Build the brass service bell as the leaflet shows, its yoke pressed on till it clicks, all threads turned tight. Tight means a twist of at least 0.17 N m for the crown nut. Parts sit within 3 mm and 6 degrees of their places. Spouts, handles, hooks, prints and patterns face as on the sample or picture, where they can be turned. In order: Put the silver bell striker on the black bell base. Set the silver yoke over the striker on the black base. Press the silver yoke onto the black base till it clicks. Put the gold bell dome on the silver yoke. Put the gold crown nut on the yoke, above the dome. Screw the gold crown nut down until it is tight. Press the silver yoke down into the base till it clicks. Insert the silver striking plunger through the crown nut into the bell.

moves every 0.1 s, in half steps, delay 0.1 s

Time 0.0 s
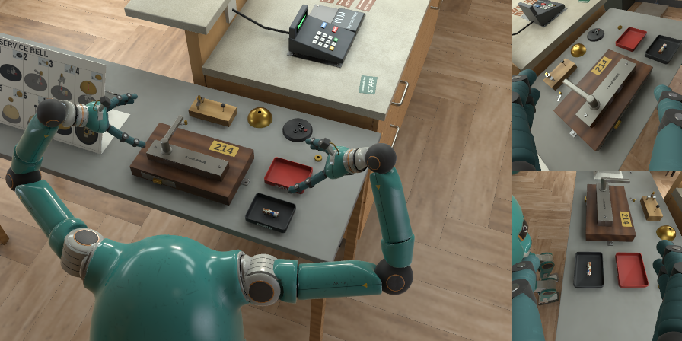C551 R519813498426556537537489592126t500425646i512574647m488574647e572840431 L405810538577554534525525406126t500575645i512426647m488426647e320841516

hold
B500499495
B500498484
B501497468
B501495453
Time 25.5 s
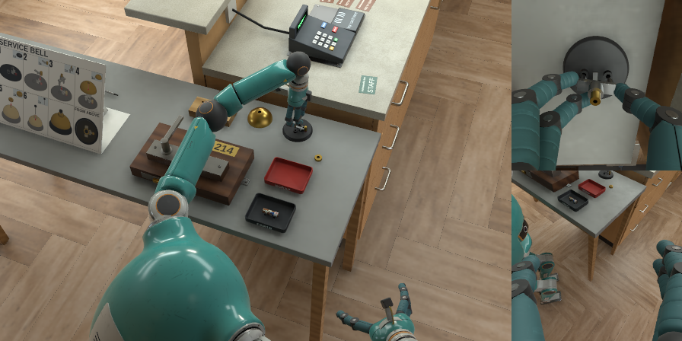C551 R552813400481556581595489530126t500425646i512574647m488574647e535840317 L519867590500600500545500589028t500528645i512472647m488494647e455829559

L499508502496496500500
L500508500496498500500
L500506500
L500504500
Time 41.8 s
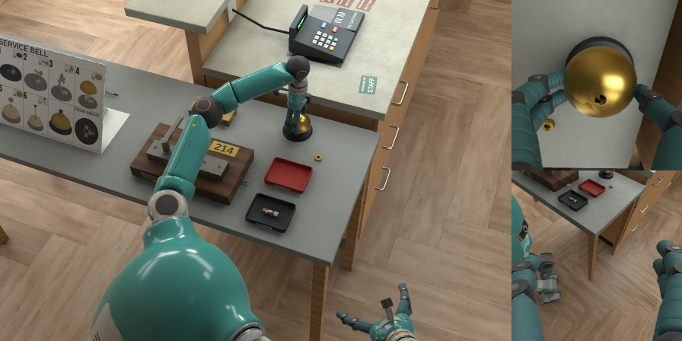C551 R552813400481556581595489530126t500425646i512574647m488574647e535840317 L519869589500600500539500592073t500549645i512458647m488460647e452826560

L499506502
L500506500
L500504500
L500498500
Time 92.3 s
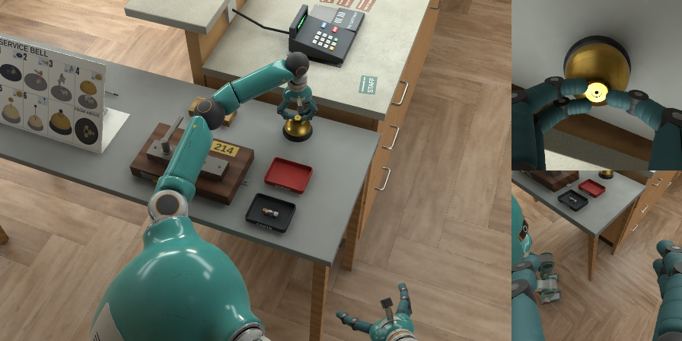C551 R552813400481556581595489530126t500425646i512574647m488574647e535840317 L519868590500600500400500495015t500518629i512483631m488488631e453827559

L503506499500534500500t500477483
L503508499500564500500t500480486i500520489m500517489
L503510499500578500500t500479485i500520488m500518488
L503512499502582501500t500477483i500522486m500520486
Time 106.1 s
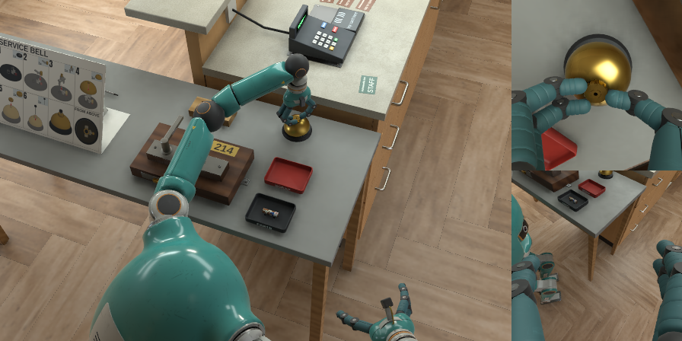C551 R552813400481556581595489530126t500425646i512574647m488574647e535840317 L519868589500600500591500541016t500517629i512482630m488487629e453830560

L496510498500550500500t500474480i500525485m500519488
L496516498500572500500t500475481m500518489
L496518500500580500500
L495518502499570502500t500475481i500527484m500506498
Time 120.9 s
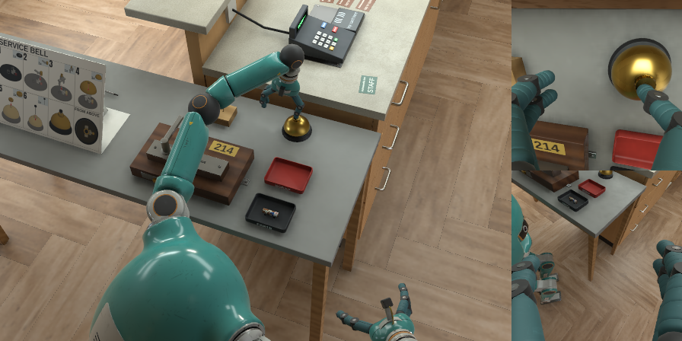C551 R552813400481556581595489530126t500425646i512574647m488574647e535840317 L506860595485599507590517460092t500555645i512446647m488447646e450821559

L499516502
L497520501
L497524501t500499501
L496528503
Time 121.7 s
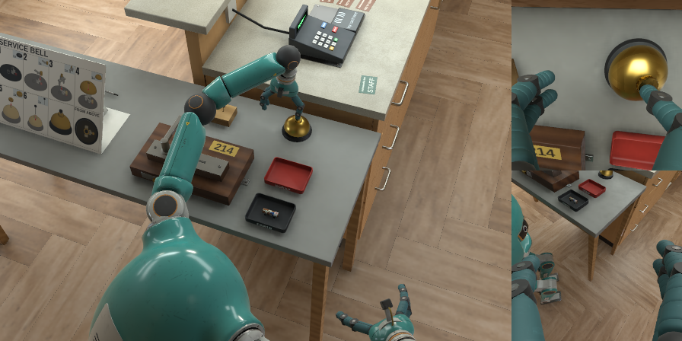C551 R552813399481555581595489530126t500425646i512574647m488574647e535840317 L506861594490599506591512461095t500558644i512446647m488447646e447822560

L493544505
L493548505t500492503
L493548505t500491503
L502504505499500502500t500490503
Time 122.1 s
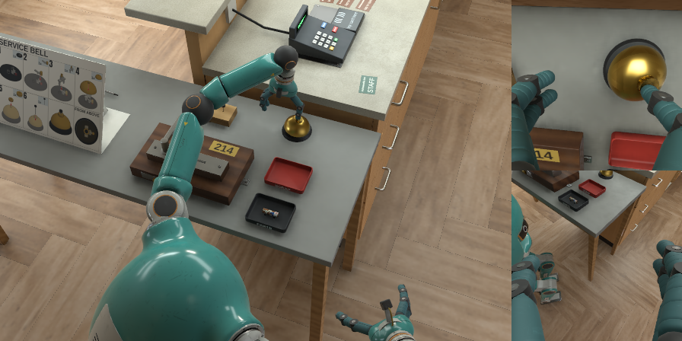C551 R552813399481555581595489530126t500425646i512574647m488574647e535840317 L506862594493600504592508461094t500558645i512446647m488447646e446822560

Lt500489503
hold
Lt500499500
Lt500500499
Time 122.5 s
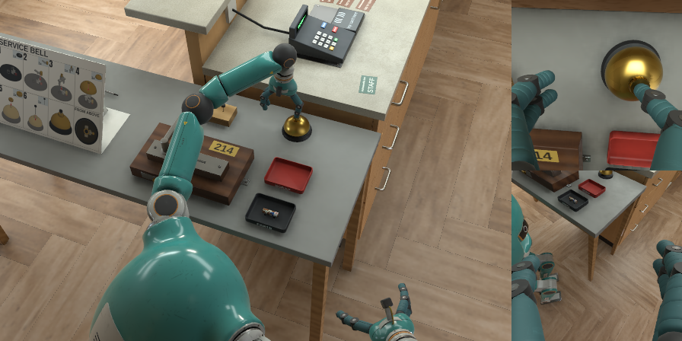C551 R552813400481556581595489530126t500425646i512574647m488574647e535840317 L506861595494600504592507461088t500552647i512446647m488446646e446822560

L499510502t500501499
hold
hold
Lt500500501
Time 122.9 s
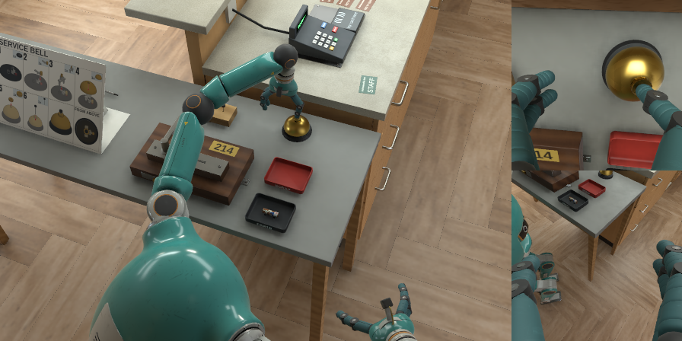C551 R552813400481556581595489530126t500425646i512574647m488574647e535840317 L506861595493600504592508461091t500554645i512446647m488446646e446822560

L499506502502500505500t500500501
L496502503504500515500t500499500
L496494503507500523500t500499500
L498492499505494518500
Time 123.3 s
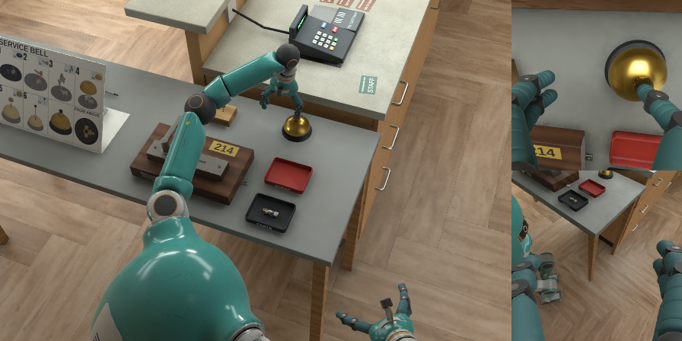C551 R552813400481556581595489530126t500425646i512574647m488574647e535840317 L506860595486599507591516461092t500555645i512446647m488446646e450821559

L496492494502484510500e513486491
L493490483501464503500t500498500e501476494
L494490475502444501500t500499500e495476493
L497494470502430501500e495478493
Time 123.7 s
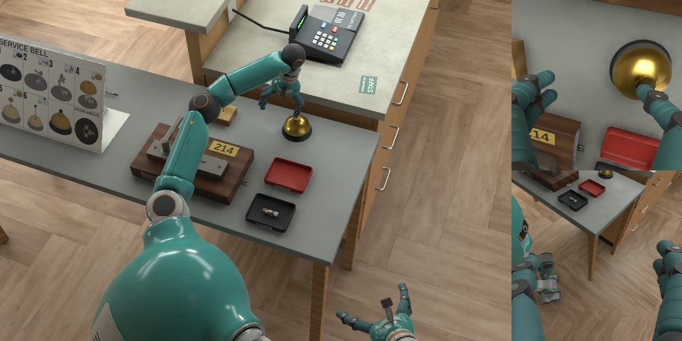C551 R552813400481556581595489530126t500425646i512574647m488574647e535840317 L504858592481598503597519486090t500554646i512446647m488446646e451817558

L501498465502424501500t500501500e495484496
L506500465501422498500
L510500465501420498500
L516502468501418498500
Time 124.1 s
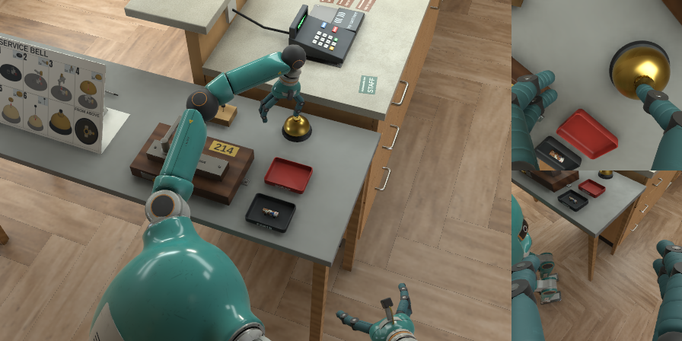C551 R552813400481556581595489530126t500425646i512574647m488574647e535840317 L505858584482598493589519542091t500554646i512446647m488446646e450815557

L521502470500420500500
L523504475500428500500
L522506482500440500500
L516506490500456500500
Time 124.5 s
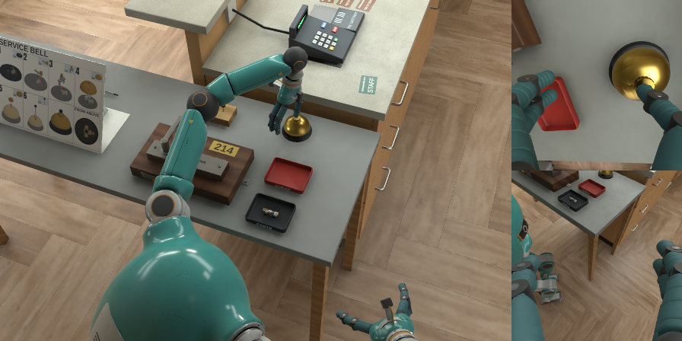C551 R552813400481556581595489530126t500425646i512574647m488574647e535840317 L510859578488598486555518582091t500554646i512446647m488446646e450816557

L510504494501472498500
hold
L500500500500496500500
hold
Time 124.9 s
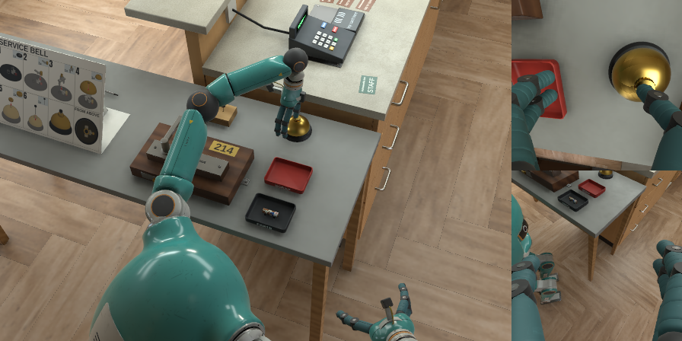C551 R552813400481556581595489530126t500425646i512574647m488574647e535840317 L512859577490598485544518588091t500554646i512446647m488446646e450816557

hold
hold
L500502500499502497500
L499504497
L499506497499500497500
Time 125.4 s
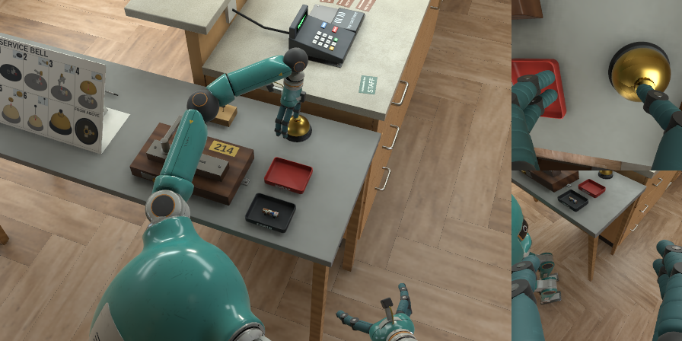C551 R552813400481556581595489530126t500425646i512574647m488574647e535840317 L512860577491598485544518588091t500554646i512446647m488446646e449816558

L501508498
L500512500
L500516500
L500520500
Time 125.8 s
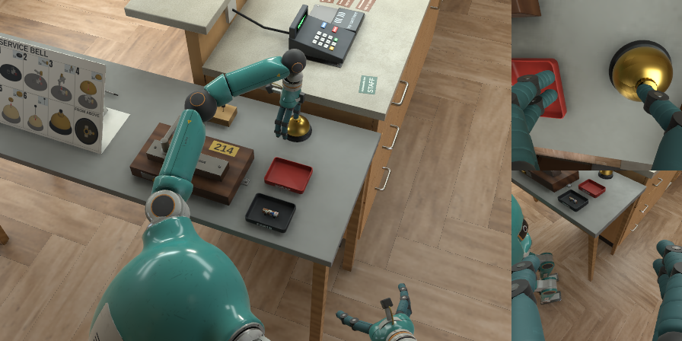C551 R552813400481556581595489530126t500425646i512574647m488574647e535840317 L512860577493599486544516588091t500555645i512446647m488446646e448816558

L498524499
L498528499
L498530499
L498534499493502505500t500499501
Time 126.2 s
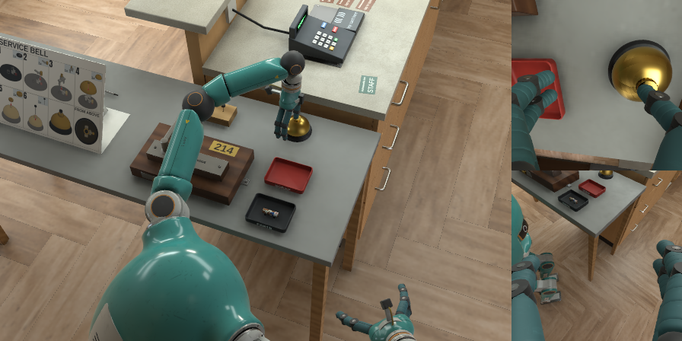C551 R552813400481556581595489530126t500425646i512574647m488574647e535840316 L512861577494599488544513589093t500556645i512446647m488446646e446817559

L498538499
L500540500t500498502
L500544500
L500548500
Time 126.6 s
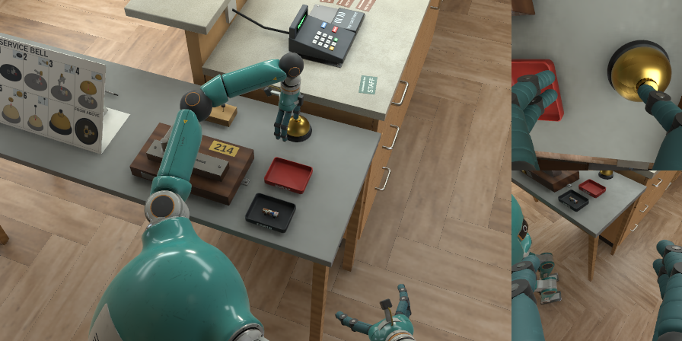C551 R552813399481555581595489530126t500425646i512574647m488574647e535840317 L511861577496599490544510589092t500555644i512446647m488446646e445817559

L498550499e513512500
L504504506497500501500e503500499
Lt500497503
Lt500499501
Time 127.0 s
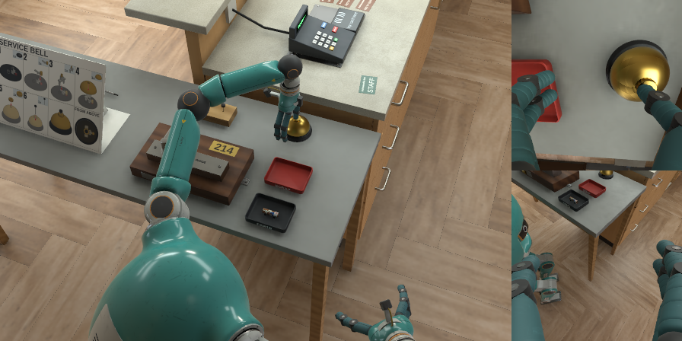C551 R552814400481556581595489530126t500425646i512574647m488574647e535840317 L512861577498600494544506590091t500554646i512446647m488446646e444816559

Lt500501500
hold
L500506500496500503500t500499499
L500504500
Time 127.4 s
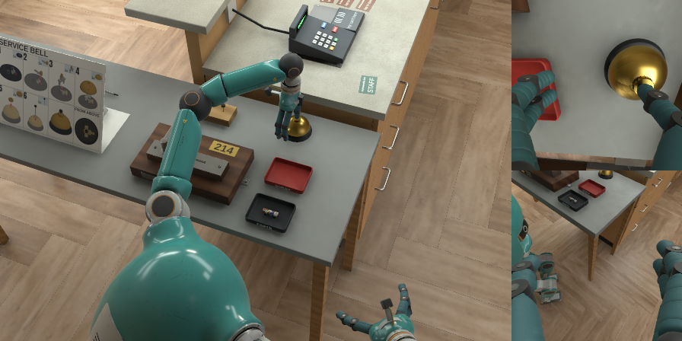C551 R552813400481556581595489530126t500425646i512574647m488574647e535840317 L512861577497600491544509589092t500555646i512446647m488446646e445816559

L498500499
L498492499
L500482500t500498500
L500478500t500499500
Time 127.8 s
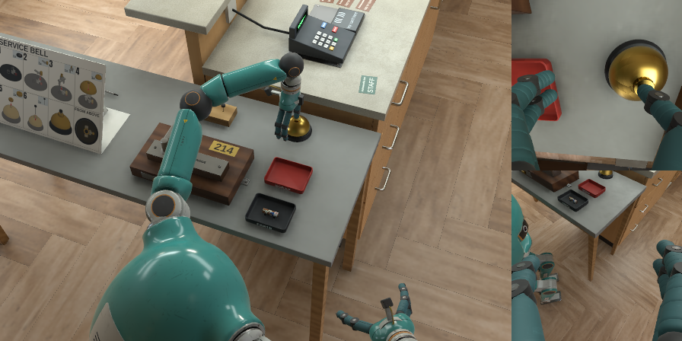C551 R552813400481556581595489530126t500425646i512574647m488574647e535840317 L512860577496599490544510589091t500555645i512446647m488446646e445816559

hold
hold
L500500500
hold
L500498500t500493500i500508500m500509500
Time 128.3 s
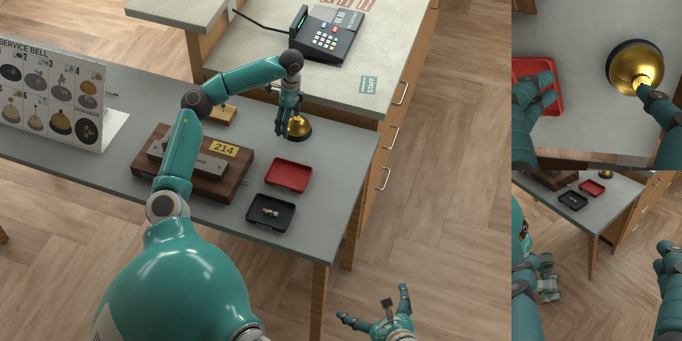C551 R552813400481556581595489530126t500425646i512574647m488574647e535840317 L512858577496599490544511589090t500554645i512446647m488447646e446815558

L500494500t500488497i500512497m500513496
L493490505i500512495m500513493
L478486514502496501500t500493495i500513487m500514485
L458488522503492499500t500495494i500512487m500512488
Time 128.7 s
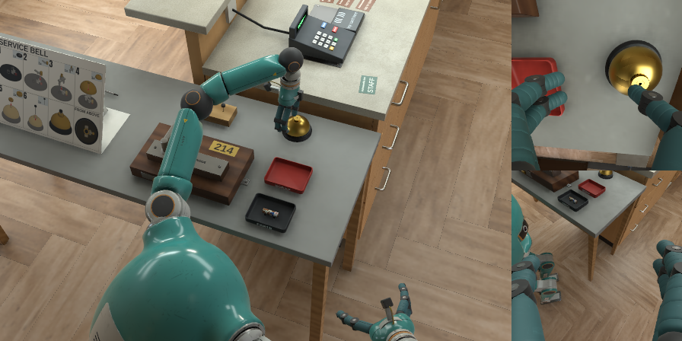C551 R553813400481556581595489530126t500425646i512574647m488574647e535840317 L510856579496599491543510590063t500542642i512462640m488463638e444815558

L439494531503490499500t500490490i500511490m500511492
L428498539504488500500t500489490i500510496m500510498
L425502542504488500500i500510499m500506500
L426506540504488500500t500495497i500506500m500505500
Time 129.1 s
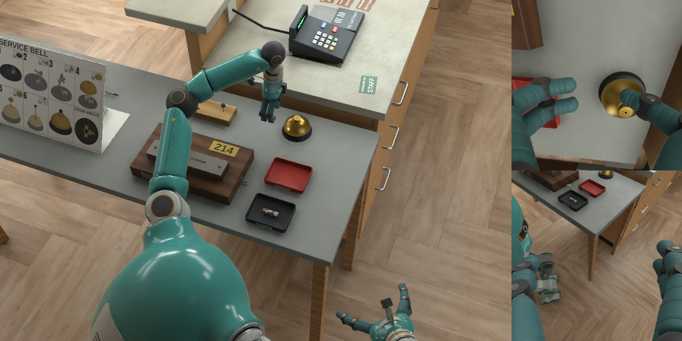C551 R552813400481556581595489530126t500425646i512574647m488574647e535840317 L495855586497600493536507593038t500530631i512475631m488476631e431816561

L426508540504488500500t500496499i500504500m500504500
L427508541503488499500t500496500
L427510541503488499500t500496500
L426510540504488500500t500495499i500501499m500501499
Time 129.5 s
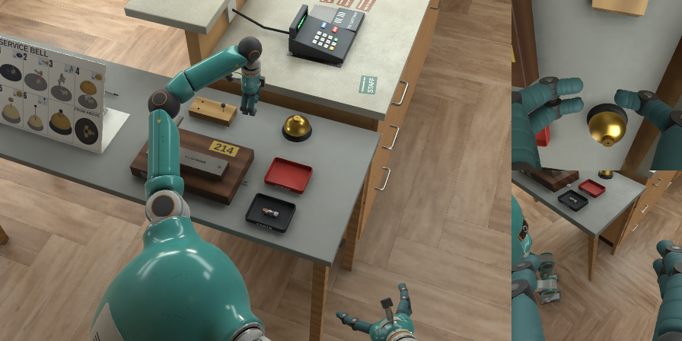C551 R552813400481556581595489530126t500425646i512574647m488574647e535840317 L479857595499600496527505596029t500526630i512479631m488479631e418818561

L426512540504488500500t500492498i500504498m500504498
L428514539504488500500t500499499i500502499m500501499
L428518539504488500500t500496499i500504499m500504499
L438520532503490499500t500501501i500498501m500498501
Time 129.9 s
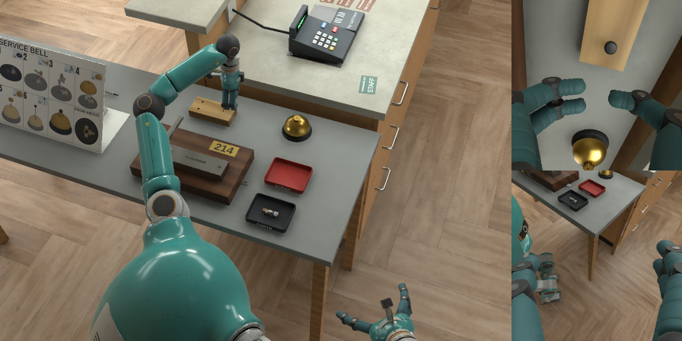C551 R552813400481556581595489530126t500425646i512574647m488574647e535840317 L461861605499600499517501599021t500520628i512482630m488482629e408820559

L457524524503492499500i500498501
L478522514
L491516505
L497508501
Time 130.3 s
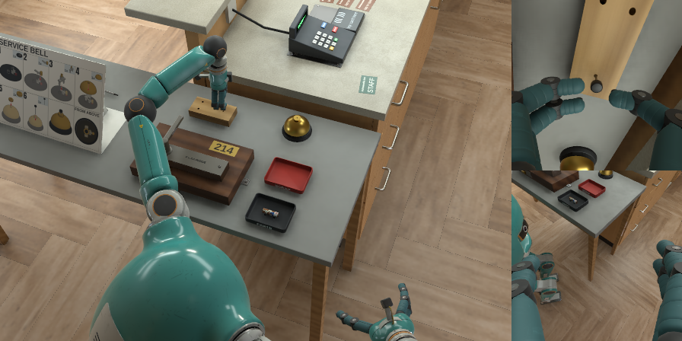C551 R552813400481556581595489530126t500425646i512574647m488574647e535840317 L457864608500600500515500599024t500521629i512480630m488480630e403821559

hold
hold
L500510500
L501522498
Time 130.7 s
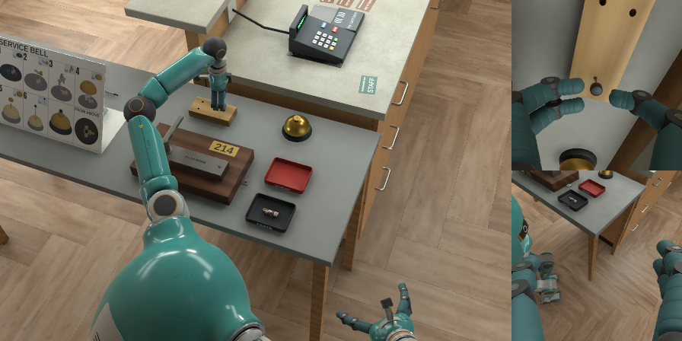C551 R552813400481556581595489530126t500425646i512574647m488574647e535840317 L457866608500600500515500599024t500521629i512480630m488480630e403821558

L500524500
L500520500
L502510501501500498500
hold
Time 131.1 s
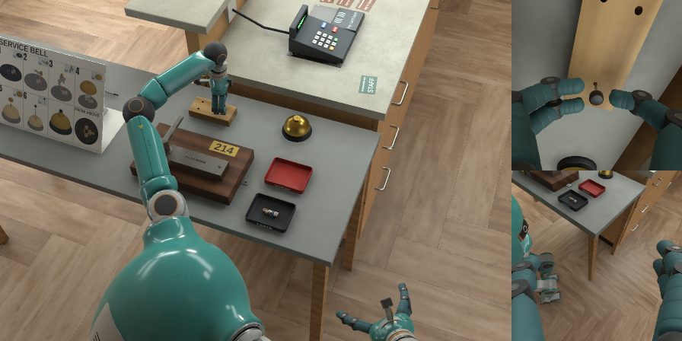C551 R552813400481556581595489530126t500425646i512574647m488574647e535840317 L457870608500600500514500599024t500521629i512480630m488480630e402822558

L500500500
hold
Lt500495500i500504500m500504500
Li500505500m500505500
Lt500495500i500505500m500505500
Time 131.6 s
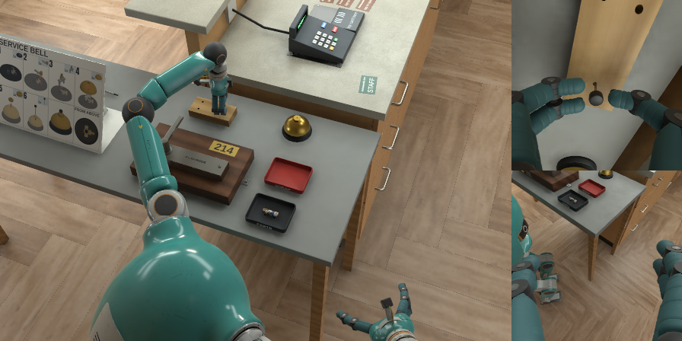C551 R552813400481556581595489530126t500425646i512574647m488574647e535840317 L457870608500600500514500599018t500518629i512483631m488482630e402822558

Li500505500m500505500
Lt500498500i500505500m500505500
Lt500497500i500505500m500505500
Lt500497500i500505500m500505500
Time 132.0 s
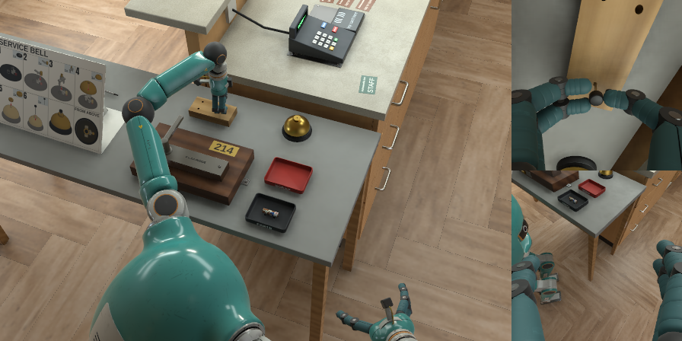C551 R552813400481556581595489530126t500425646i512574647m488574647e535840317 L457870608500600500514500599009t500515629i512488631m488488631e402822558

Lt500499500i500505500m500505500
Lt500502500i500505500m500499500
Lt500500499i500502500m500501500
Lt500497499i500500499m500502499
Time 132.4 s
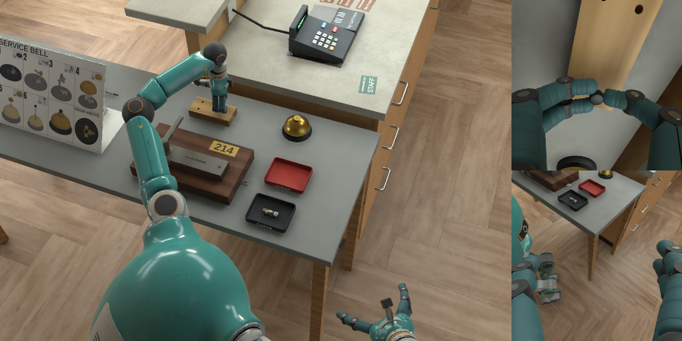C551 R552813400481556581595489530126t500425646i512574647m488574647e535840317 L457870608500600500514500599007t500515629i512493631m488489631e402822558

Lt500495498i500501498m500504498
L500498500t500496498
L500492500t500497499m500504498
L500484500i500501500
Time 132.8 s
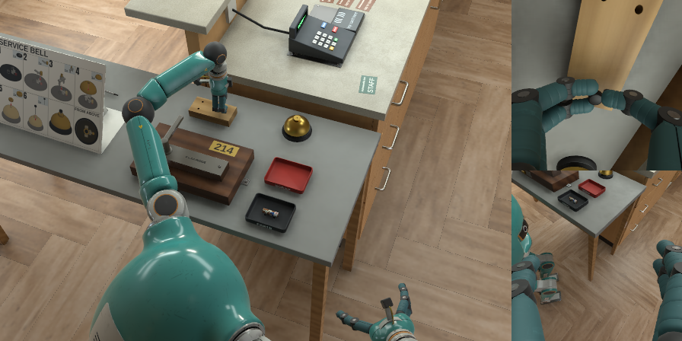C551 R552813400481556581595489530126t500425646i512574647m488574647e535840317 L457869608500600500514500599004t500513629i512493629m488490631e402822558

L500470500
L503456499
L513448495500502500500
L528446491499504502500e531484504
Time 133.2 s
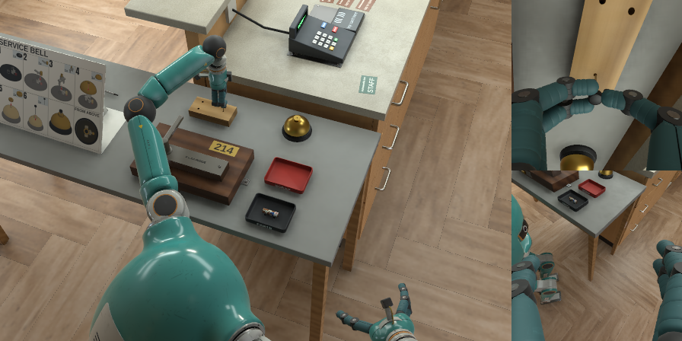C551 R552813400481556581595489530126t500425646i512574647m488574647e535840317 L458860607501600500515500599004t500513629i512494630m488490631e404821559

L561454483499508502500
L593466473500512500500
L608478470500512500500
L612480469500512500500
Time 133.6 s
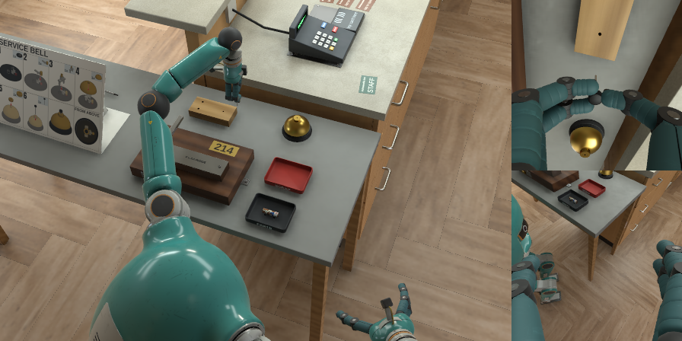C551 R552814400481556581595489530126t500425646i512574647m488574647e535840316 L476852602500600500522500597004t500513629i512494630m488490631e418817561

R500500500 L610482469500514500500
L610484469500514500500e593482491
L610486469500512500500
L610490469500512500500
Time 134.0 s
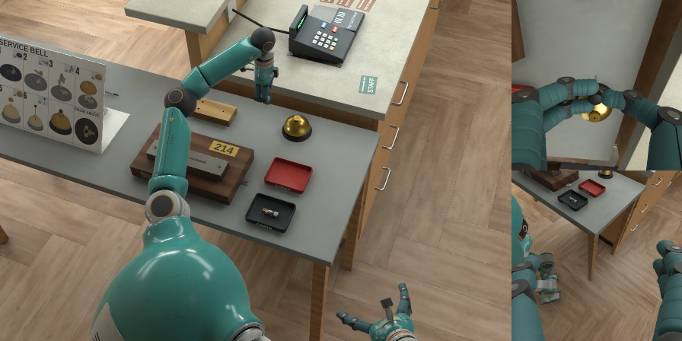C551 R552814400481556581595489530126t500425646i512574647m488574647e535840317 L500849595500600500532500595004t500513629i512494630m488490631e440813559

L601500471500512500500
L585510474501512498500
L551514487
L517514497
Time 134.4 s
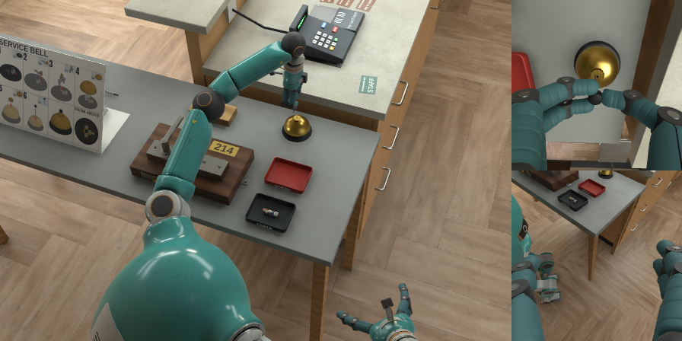C551 R553814400481556581595489530126t500425646i512574647m488574647e535840317 L518850590500600500539500592004t500513629i512494630m488490631e456813554

hold
hold
hold
L500502500
L500506500
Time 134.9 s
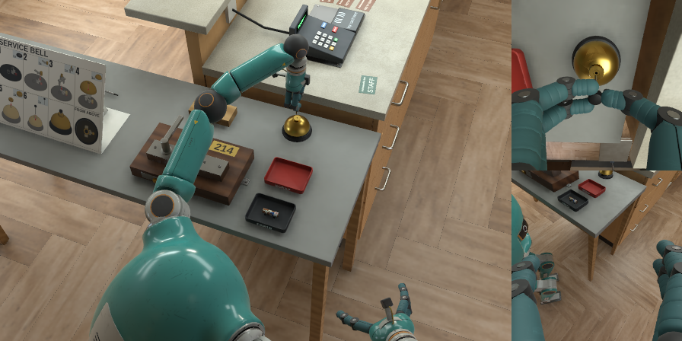C551 R552814400481556581595489530126t500425646i512574647m488574647e535840316 L518851590500600500539500592004t500513629i512494630m488490631e456814555

L500510500
L502510501
L502510501i500500501m500505498
L500510500
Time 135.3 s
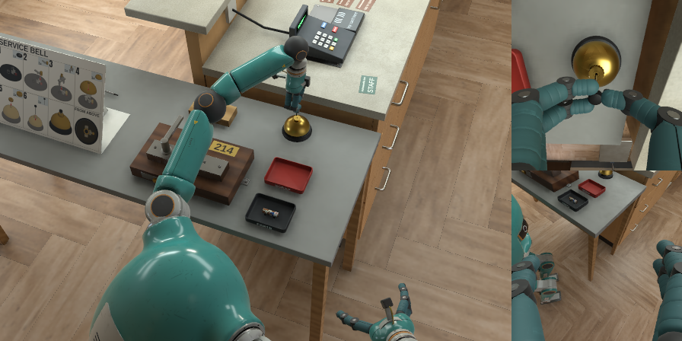C551 R552813400481556581595489530126t500425646i512574647m488574647e535840316 L518853590500600500539500592004t500513629i512494630m488490631e455815555

L499510502
L500508500
L503506499
L503506499
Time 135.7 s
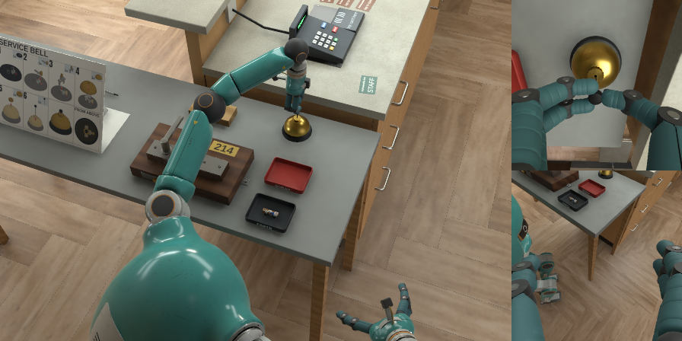C551 R552813400481556581595489530126t500425646i512574647m488574647e535840317 L518855590500600500539500592004t500513629i512493631m488491631e455816556

L503506499
L500500500t500497498
Li500501499
hold
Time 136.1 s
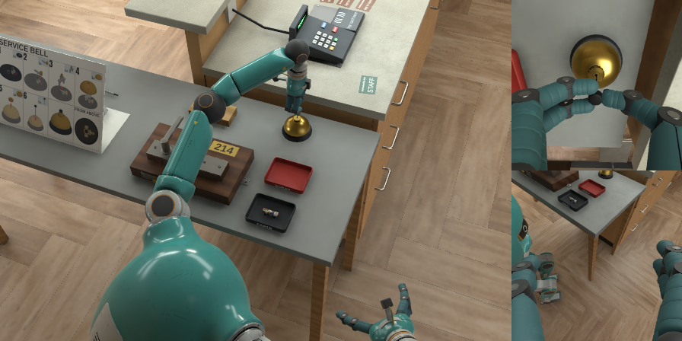C551 R552814400481556581595489530126t500425646i512574647m488574647e535840316 L519855590500600500539500592004t500513629i512493631m488491631e455816556

Lm500505497
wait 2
Lm500504498
L500498500
L497496501
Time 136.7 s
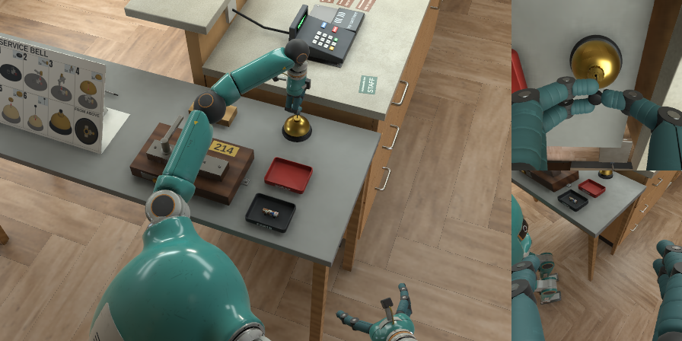C551 R552814400481556581595489530126t500425646i512574647m488574647e535840316 L519855590500600500539500592003t500513629i512494630m488491631e455816556

L496496500
L496496500
L497500501
L500504500
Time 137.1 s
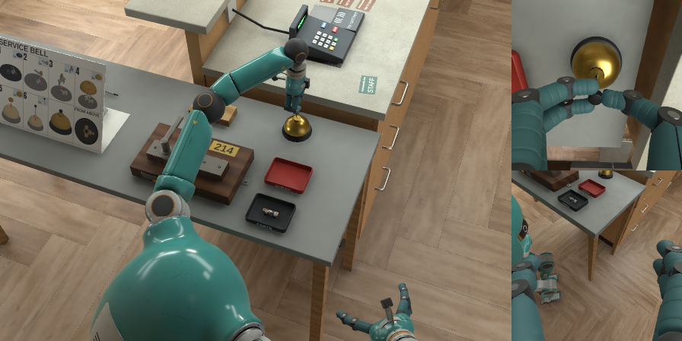C551 R552813400481556581595489530126t500425646i512574647m488574647e535840317 L518854590500600500539500592003t500513629i512494630m488491631e454815556

L500506500
L500506500
L500506500
L500510500
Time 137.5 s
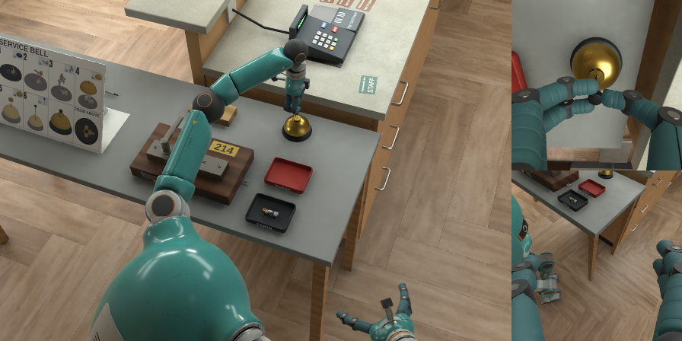C551 R552813400481556581595489530126t500425646i512574647m488574647e535840317 L518855590500600500539500592003t500512629i512494630m488491631e454816556

L500500500t500497499
hold
hold
Lm500505497
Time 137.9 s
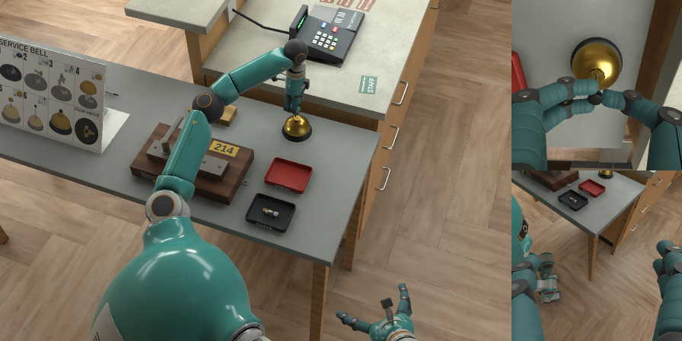C551 R552814400481556581595489530126t500425646i512574647m488574647e535840317 L518855590500600500539500592003t500512629i512494630m488491631e454816556

hold
hold
L502500501t500498499
L503498499i500500501m500504498
L504496500
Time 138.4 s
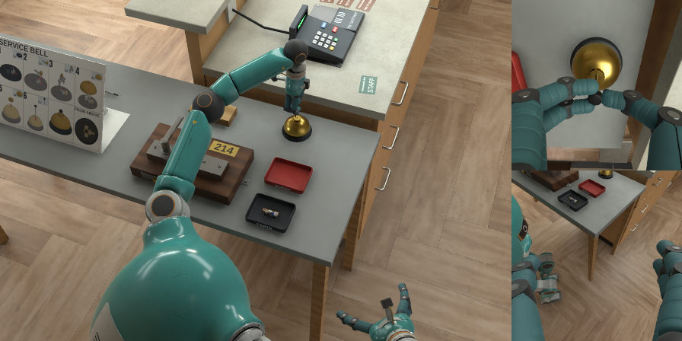C551 R552813400481556581595489530126t500425646i512574647m488574647e535840316 L518855590500600500539500592003t500513629i512494630m488491630e454816556

L504494500
L503498499
hold
L500504500
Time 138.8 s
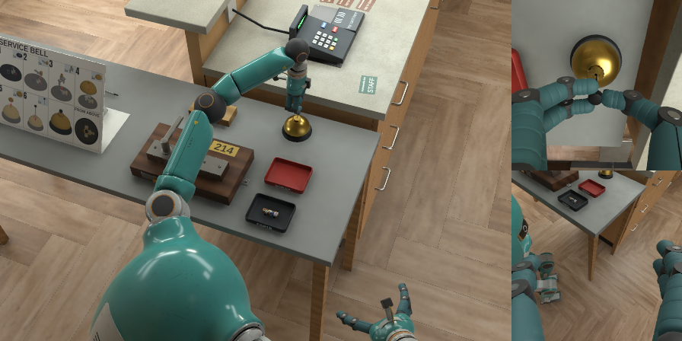C551 R552814400481556581595489530126t500425646i512574647m488574647e535840317 L519855590500600500539500592003t500513629i512493631m488491631e455815555

L500506500
L500508500i500501499
L500508500
L500500500t500497499i500501499
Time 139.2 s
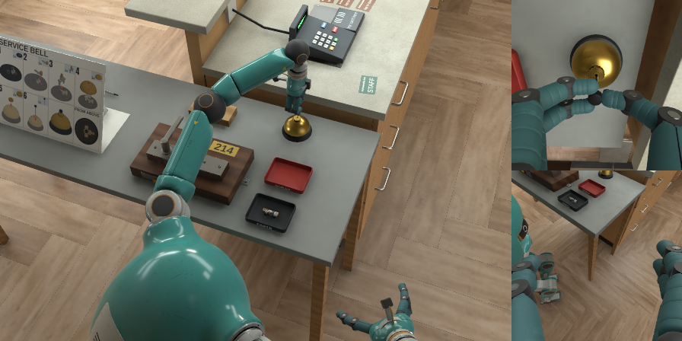C551 R552813400481556581595489530126t500425646i512574647m488574647e535840316 L519855590500600500539500592003t500513628i512494630m488491630e455816556

hold
hold
hold
hold
